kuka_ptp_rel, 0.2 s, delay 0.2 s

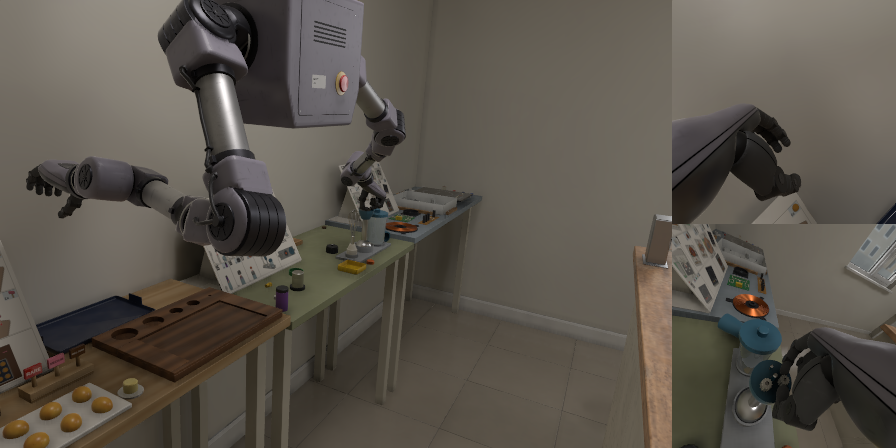R joints -24 59 61 30 -54 120, 183 -832 954, 17 -6 -98, -50 -86 -4, 6, tips 15 31 108, 22 60 110, 5 43 67, -12 41 60, -27 39 55. L joints -40 17 139 0 -19 5, 370 280 1144, 67 -2 -74, -72 22 -66, 40, tips 15 -19 124, 23 -74 125, 5 -75 125, -13 -75 122, -34 -75 109. Torso joints 648. Base. Camera -597 883 1393, 46 -85 -26, -87 -49 6

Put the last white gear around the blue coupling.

R: PTP_REL {A1 -8.84, A2 5.83, A3 8.19, A4 3.38, A5 0.48, A6 6.26}
R: GRIP(7.0)
R: SET_thumb({thumb_x -0.5, thumb_y -1.4, thumb_z 0.0})
R: SET_index({index_x 0.1, index_y 1.8, index_z 0.0})
R: SET_middle({middle_x 0.0, middle_y -0.1, middle_z 1.3})
R: SET_ring({ring_x 0.1, ring_y 0.0, ring_z 1.3})
L: PTP_REL {A1 0.04, A2 0.05, A3 -0.01, A4 -0.06, A5 -0.02, A6 0.10}
L: GRIP(40.3)
